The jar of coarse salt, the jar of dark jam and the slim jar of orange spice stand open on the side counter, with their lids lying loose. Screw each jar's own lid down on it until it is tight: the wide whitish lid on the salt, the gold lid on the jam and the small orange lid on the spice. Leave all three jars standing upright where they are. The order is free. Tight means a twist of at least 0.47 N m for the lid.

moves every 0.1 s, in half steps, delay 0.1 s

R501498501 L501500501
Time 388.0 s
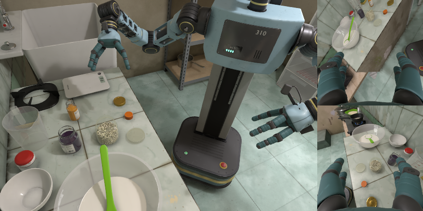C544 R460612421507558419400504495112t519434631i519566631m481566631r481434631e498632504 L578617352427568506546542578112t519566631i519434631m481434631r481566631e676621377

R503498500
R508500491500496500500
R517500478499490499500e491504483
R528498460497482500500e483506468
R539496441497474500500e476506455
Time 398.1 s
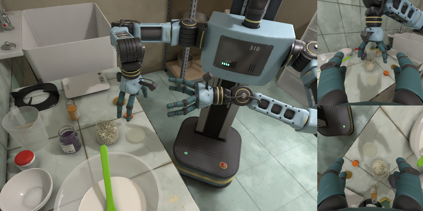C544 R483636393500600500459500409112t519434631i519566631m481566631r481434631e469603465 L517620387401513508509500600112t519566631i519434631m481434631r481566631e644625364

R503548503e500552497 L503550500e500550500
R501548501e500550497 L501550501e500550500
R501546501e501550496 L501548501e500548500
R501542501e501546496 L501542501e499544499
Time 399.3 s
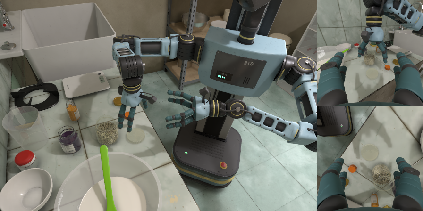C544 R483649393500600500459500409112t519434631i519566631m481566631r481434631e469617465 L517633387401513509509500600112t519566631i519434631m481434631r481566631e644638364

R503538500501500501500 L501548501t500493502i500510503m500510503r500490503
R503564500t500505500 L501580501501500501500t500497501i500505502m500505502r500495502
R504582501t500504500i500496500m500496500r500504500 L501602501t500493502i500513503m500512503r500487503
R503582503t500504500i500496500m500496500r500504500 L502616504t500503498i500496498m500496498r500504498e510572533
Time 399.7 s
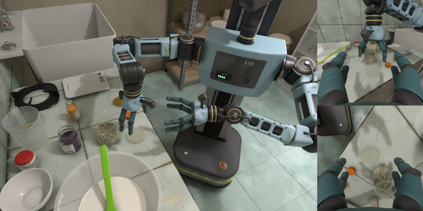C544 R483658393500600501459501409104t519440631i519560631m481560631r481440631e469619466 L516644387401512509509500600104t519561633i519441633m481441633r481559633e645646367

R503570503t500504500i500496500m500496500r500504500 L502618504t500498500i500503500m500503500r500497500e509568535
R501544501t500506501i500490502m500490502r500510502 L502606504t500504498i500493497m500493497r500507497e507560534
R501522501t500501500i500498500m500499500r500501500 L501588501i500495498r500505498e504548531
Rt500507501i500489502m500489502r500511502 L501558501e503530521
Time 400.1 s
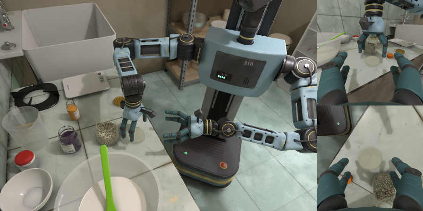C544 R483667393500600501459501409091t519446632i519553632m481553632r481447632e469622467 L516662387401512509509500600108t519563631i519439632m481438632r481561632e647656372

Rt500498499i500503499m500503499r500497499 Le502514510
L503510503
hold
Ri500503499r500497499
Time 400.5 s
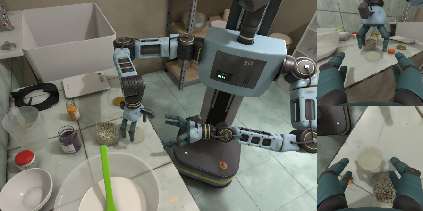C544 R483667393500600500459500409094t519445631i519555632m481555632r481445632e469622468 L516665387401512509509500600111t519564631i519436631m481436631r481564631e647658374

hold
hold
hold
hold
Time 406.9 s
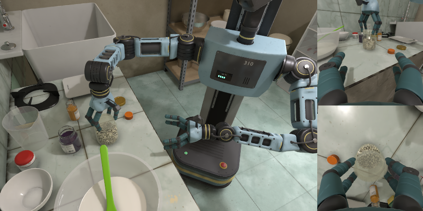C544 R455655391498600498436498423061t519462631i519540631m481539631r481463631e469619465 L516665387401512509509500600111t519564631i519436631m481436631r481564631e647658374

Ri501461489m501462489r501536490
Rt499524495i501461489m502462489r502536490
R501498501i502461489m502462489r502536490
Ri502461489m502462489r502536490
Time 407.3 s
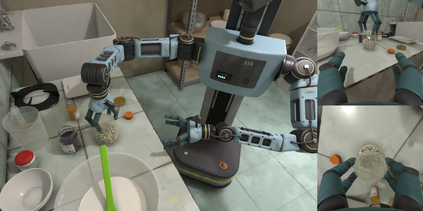C544 R455655391500600500437500423060t519463631i519539631m481539631r481463631e469619464 L516665387401512509509500600111t519564631i519436631m481436631r481564631e647658374

Ri502461489m502462489r502536490
R501502501i502461489m502462489r502536490
R501508501i502461489m502462489r502536490
R501514501i502461489m502462489r502536490
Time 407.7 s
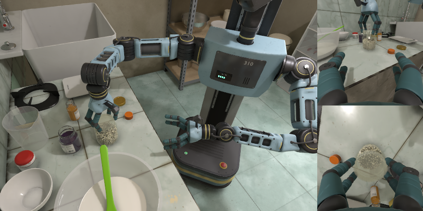C544 R455656391500600499437499423060t519463631i519539631m481539631r481463631e469619464 L516665387401512509509500600111t519564631i519436631m481436631r481564631e647658374

R501516501i502461489m502462489r502536490
R500514503501524501500i502461489m502462489r502536490
R500512503501568499500i502461489m502462489r502536490
R500510503501610499500i502461489m502462489r502536490
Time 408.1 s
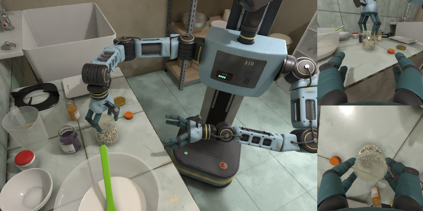C544 R455656391499600499427499431060t519463631i519539631m481539631r481463631e469619464 L517665387401512509509500600111t519564631i519436631m481436631r481564631e647658374

R500510503500634500500i502461489m502462489r502536490
R500510503500644500500i502461489m502462489r502536490
R500508503500646500500i502461489m502462489r502536490
R500508503500646500500i502461489m502462489r502536490
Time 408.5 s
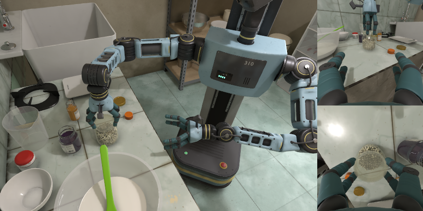C544 R455656391499600500400500502060t519463631i519539631m481539631r481463631e469620464 L516665387401512509509500600111t519564631i519436631m481436631r481564631e647658374

R500510503500646500500i502461489m502462489r502536490
R500508503500646500500i502461488m502462488r502536489
R501508501500648500500i502461488m502462488r502536489
R503508503500622500500i502461489m502462489r502536490
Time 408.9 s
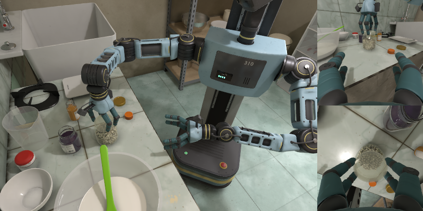C544 R455656391500600500434500575060t519462631i519539631m481539631r481463631e469620464 L516665387401512509509500600111t519564631i519436631m481436631r481564631e647658374

R503508503500578500500i502462489m502462489r502536490
Ri502462489m502462489r502536490
Ri502462489m502462489r502536490
Ri502462489m502462489r502536489
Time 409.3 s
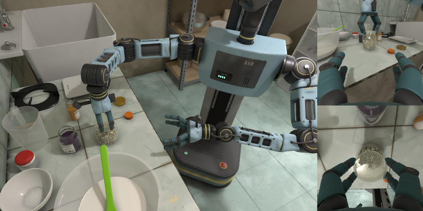C544 R454656391500600500463500593060t519462631i519539631m481539631r481462631e469620464 L516665387401512509509500600111t519564631i519436631m481436631r481564631e647658374

Ri502462489m502462489r502536489
Ri502462488m502462489r502536489
Ri502462489m502462489r502536490
R504500501i502462489m502462489r502537489 L494500500
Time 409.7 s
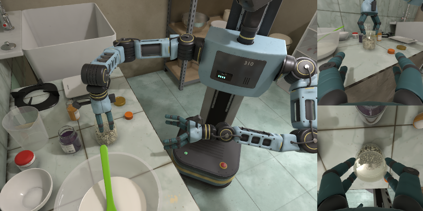C544 R455656391500600500463500593060t519462631i519539631m481539631r481462631e469620464 L516665387401512509509500600111t519564631i519436631m481436631r481564631e647658374

R506478503i502462489m502462489r502537489 L477498501
R523460502500494500500i502462489m502462489r502537489 L459496504499498501500
R558450498499476501500i502462489m502462489r502537489 L445496504
R595454496499458501500i502462489m502462489r502537489 L439496507
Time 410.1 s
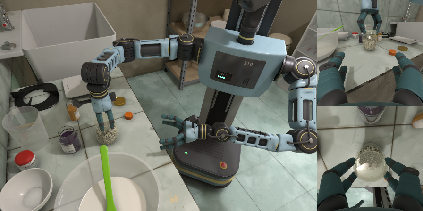C544 R458652391500600500459500591060t519462631i519539631m481539631r481462631e469620463 L510665387401512508508500600111t519564631i519436631m481436631r481564631e641659375

R620470495500446500500i502462489m502462489r502537489 L437496508500500500500
R633482493501442499500i502462489m502462489r502537489 L435498506e431484505
R636490493501440499500i502462489m502462489r502537489 L438498506e432482506
R631494495501442499500i502462489m503462489r503537489 L448498504e444484509
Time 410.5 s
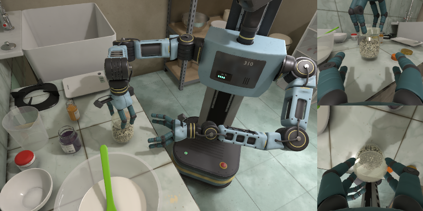C544 R478649390499600500433499574060t519462631i519539631m481539631r481462631e469620461 L499665388401512508508500600111t519564631i519436631m481436631r481564631e630657376

R614496495500450500500i503462489m503462489r503537489 L468498503e464490508
R591496498501460499500i503462489m503462489r503537489e504494474 L486498504e482496505
R555496499i503462489m503462489r503537489e503492484 Le493498502
Ri503462489m503462489r503537489
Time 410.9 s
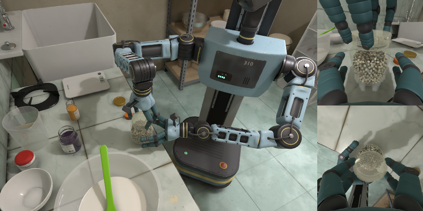C544 R493649389499600500417499556060t519462631i519539631m481539631r481462631e470619457 L495665389401512508508500600111t519564631i519436631m481436631r481564631e626656377

Ri503462489m503462489r503537489
Ri503462489m503462489r503537489
Ri503462489m503462489r503537489
Ri503462489m503462489r503537489 Lt500496500i500504500m500504500r500496500
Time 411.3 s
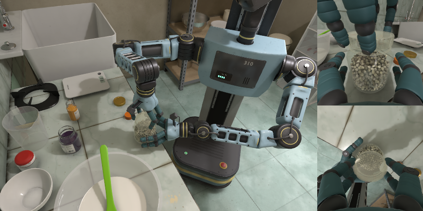C544 R494649389500600500416500554060t519462631i519539631m481539631r481462631e470619456 L495665389401512508508500600111t519564631i519436631m481436631r481564631e626656377

Ri503462489m503462489r503537489 Lt500495500i500505500m500505500r500495500
Ri503462489m503462489r503537489 Lt500495500i500505500m500505500r500495500
Ri503462489m503462489r503537489 Lt500495500i500505500m500505500r500495500
Ri503462489m503462489r503537489 Lt500495500i500505500m500505500r500495500
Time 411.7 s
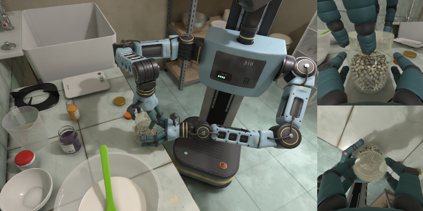C544 R494649389500600500416500555060t519462631i519539631m481539631r481462631e470619456 L495665389401512508508500600100t519558631i519442631m481442631r481558631e626656377

Ri503462489m503462489r503537489 Lt500495500i500505500m500505500r500495500
Ri503462489m503462489r503537489 Lt500495500i500504500m500505500r500495500
Ri503462489m503462489r503537489 Lt500495500i500504500m500505500r500496500
Ri503462489m503462489r503537489 Lt500495500i500504500m500505500r500496500
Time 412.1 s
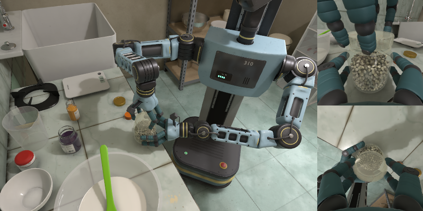C544 R494649389500600500416500555060t519462631i519539631m481539631r481462631e470619456 L495665389401512508508500600088t519551631i519447631m481448631r481553631e626656377

Ri503462489m503462489r503537489 Lt500495500i500505500m500505500r500495500
Ri503462489m503462489r503537489 Lt500501500i500505500m500501500
Ri503462489m503462489r503537489 Lt500501500i500499500m500499500r500495500
Ri503462489m503462489r503537489 Lt500495501i500505501m500506501
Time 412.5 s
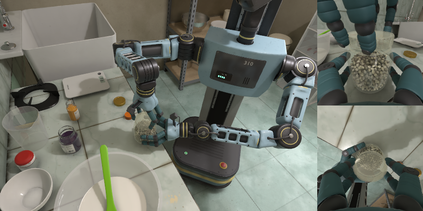C544 R494649389500600500416500555060t519462631i519539631m481539631r481462631e470619456 L495665389401512508508500600085t519551631i519449631m481449631r481549631e626656377

Ri503462489m503462489r503537489 Lt500484500i500522500m500523500r500479500
Ri503462489m503462489r503537489 Lt500474498i500538496m500538496r500464496
Ri503462489m503462489r503537489 Lt500471497i500543493m500543493r500458493
Ri503462489m503462489r503537489
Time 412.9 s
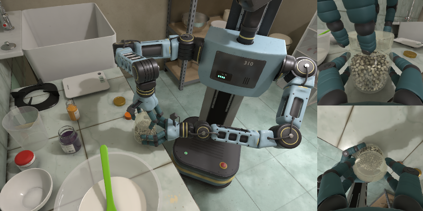C544 R494649389500600500416500554060t519462631i519539631m481539631r481462631e470619456 L495665389401512508508500600080t519548631i519451631m481451631r481547631e626656377

Ri503462489m503462489r503537489
Ri503462489m503462489r503537489
Ri503462489m503462489r503537489
Ri503462489m503462489r503537489
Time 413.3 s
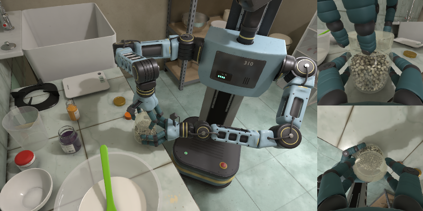C544 R494649389500600500416500554060t519462631i519539631m481539631r481462631e470619456 L495665389401512508508500600080t519548631i519451631m481451631r481547631e626656377

Ri503462489m503462489r503537489
Ri503462489m503462489r503537489
R503496503500516500500i503462489m503462489r503537489
R503496503499558501500i503462489m503462489r503537489
